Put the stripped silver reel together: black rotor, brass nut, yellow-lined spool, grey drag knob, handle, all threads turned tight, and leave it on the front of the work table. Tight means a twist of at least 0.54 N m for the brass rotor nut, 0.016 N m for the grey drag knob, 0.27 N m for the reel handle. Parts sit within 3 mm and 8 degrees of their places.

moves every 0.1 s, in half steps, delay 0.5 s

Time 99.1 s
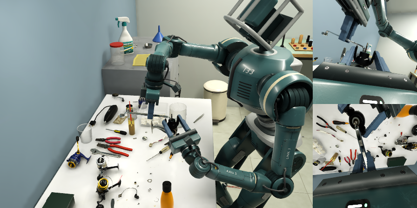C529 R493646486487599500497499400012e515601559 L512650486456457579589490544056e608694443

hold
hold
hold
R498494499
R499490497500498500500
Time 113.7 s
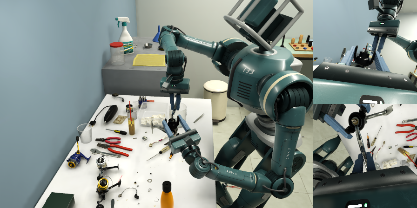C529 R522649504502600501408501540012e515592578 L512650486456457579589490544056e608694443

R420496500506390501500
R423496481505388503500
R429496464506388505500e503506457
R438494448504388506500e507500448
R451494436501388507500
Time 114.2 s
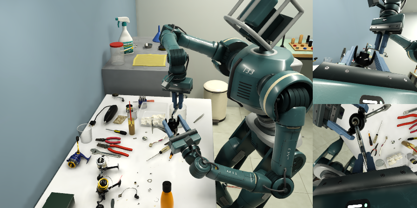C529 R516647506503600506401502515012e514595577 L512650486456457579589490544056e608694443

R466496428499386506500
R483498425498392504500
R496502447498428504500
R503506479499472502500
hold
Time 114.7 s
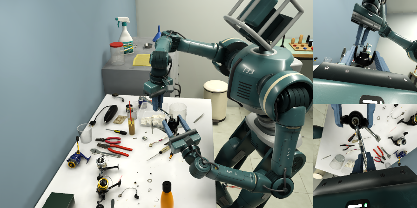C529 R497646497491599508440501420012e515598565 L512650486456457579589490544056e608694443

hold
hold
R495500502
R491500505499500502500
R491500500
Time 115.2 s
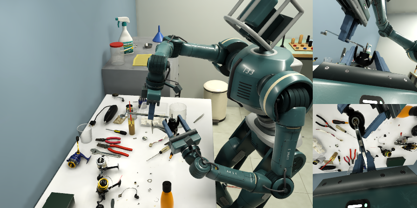C529 R493646485486599500500500400012e516601558 L512650486457457579589490544056e608694443

R494500495
R496500498501502503500
R497500505
R497502505500504500500
R498504504501502498500
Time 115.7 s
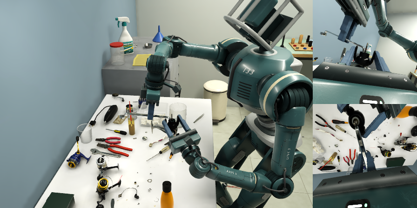C529 R493646485486599499500499400012e515601559 L512650486456457579589490544056e608694443

R499508502501502494500
R498510504499506488500
R499510506500508487500
R499510506500508487500
R500508504500506491500
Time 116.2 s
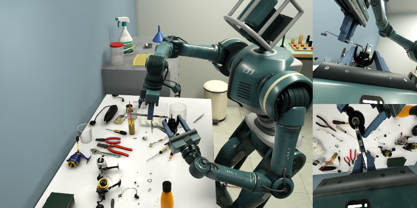C529 R493647485487599500498500400012e515601558 L512650486456457579589490544056e608694443

hold
hold
hold
R506498534500548500500
R517498566502594501500
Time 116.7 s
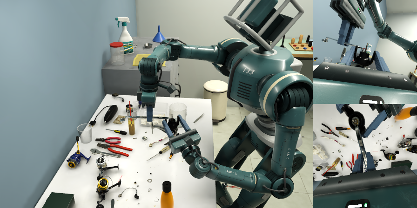C529 R492650486499600500492500400012e515604558 L512650486456457579589490544056e608694443

R534498574502608501500
R549498564503608499500
R563498550501610498500e499480557
R572498539502612496500e504474546
R578498522504610497500e507474523
R579498507503610499500e508472506
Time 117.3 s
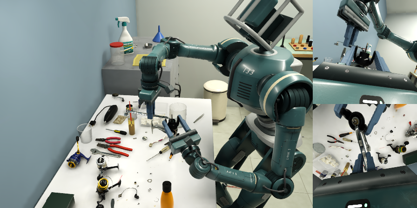C529 R495649496499600500449500414012e513603570 L512650486456457579589490544056e608694443

R579498487501610498500e511468487
R569496476501602498500
R543492479504564497500
R508488493504514497500
R468488511504456497500
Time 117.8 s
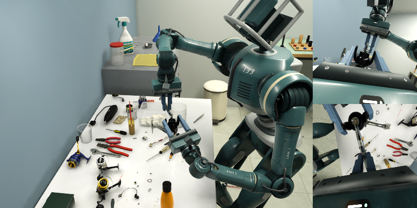C529 R514649506501600502400501501012e514596580 L512650486457457579589490544056e608693443

R436492523504410497500
R423496517505392498500
R420496500506390501500
R424494479507390503500
R429494464506388505500e504504455
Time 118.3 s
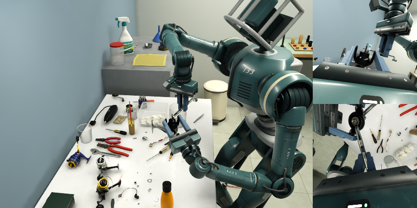C529 R524648503503600503414501550012e515593576 L512650486456457579589490544056e608693443

R438494448504386506500e506502450
R449494436501384507500e507506448
R466498426499384506500e509508449
R483500423498390504500
R496502449498430504500
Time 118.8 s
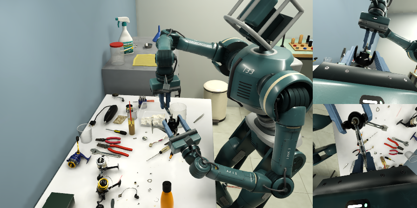C529 R504646503496599510411501454012e514598571 L512650486456457579589490544056e608694443

R501504480499474502500
hold
R503502499
hold
hold
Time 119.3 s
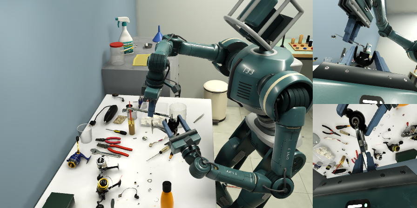C529 R493646486486599501494500400012e516600559 L512650486456457579589490544056e608694443

R500498500
R500496500
R500498500
R502502501
hold
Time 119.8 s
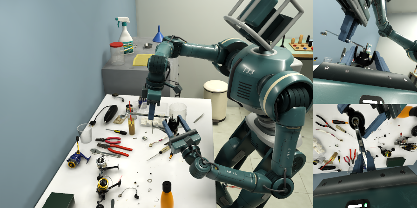C529 R493646485485599500499500400012e516601558 L513650486457457579589490544056e608694443

hold
hold
R495502502
R489502504
R489500499
R494500495
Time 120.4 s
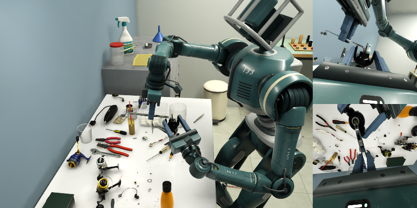C529 R494646485485599500499500400012e516601559 L513650486457457579589490544056e608694443

R496500498
R497500505499502502500
R497502505
R498504504501502498500
R499508502501504494500
R498510504501504489500
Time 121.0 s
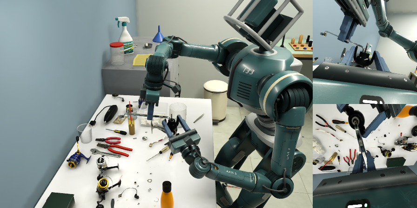C529 R493646484486599500500500400012e516601558 L512650485456457579589490544056e608694443

R499512506500508487500
R499512506498510486500
R500508504
R499502502501502498500
hold
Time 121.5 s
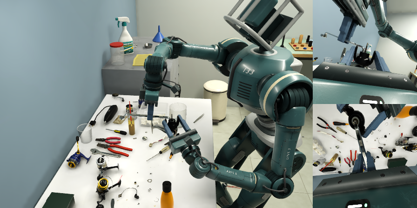C529 R493647485491600500497499400012e515603558 L512650486456457579589490544056e608694443

hold
R500494500
R500490500
R500492496499494497500
R501498494499490493500
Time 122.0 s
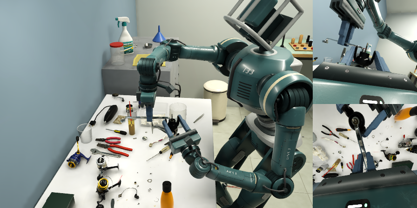C529 R492649486500600500491500400012e515605558 L512650486456457579589490544056e608694443

hold
R501500498
hold
hold
hold
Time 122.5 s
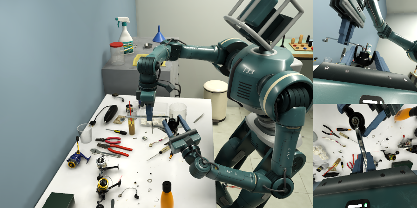C529 R492648486501600499494500400012e515604557 L512650486456457579589490544056e608694443

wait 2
R501494498500496509500
R502490496500494518500
R502490496499496520500
R504494497499496515500
R503498499
R502502501
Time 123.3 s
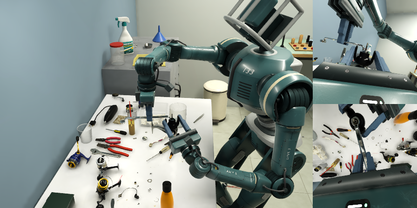C529 R492648485502600499496500400012e515604557 L512650486456457579589490544056e608694443

R500504500
hold
hold
R496498503500500504500
R492496503500500509500
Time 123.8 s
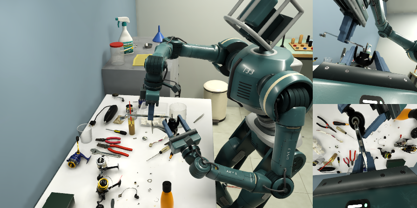C529 R493647485489599499500499400012e515602558 L512650486456457579589490544056e608694443

R492496498
R496498494
R499500497501502503500
R500502504
R500504504498504499500
